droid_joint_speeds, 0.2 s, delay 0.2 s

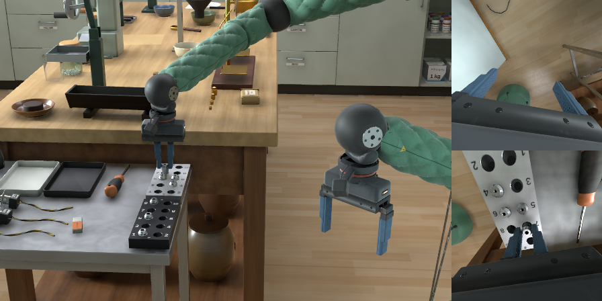R joints 36 68 -49 80 74 -76 -33, 718 -718 53, 0 0 -100, 64 -77 0, 20. L joints 44 -2 -26 77 18 -116 29, 887 -11 175, 0 0 -100, 0 -100 0, 110. Torso joints 797. Camera 1829 565 797, -67 -64 -39, -69 73 -1

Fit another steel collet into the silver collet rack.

[-0.01, -0.01, 0.00, -0.02, -0.01, 0.02, -0.01, 1.00, 0.00, 0.00, 0.00, 0.00, 0.00, 0.00, 0.00, 0.00, 0.000]
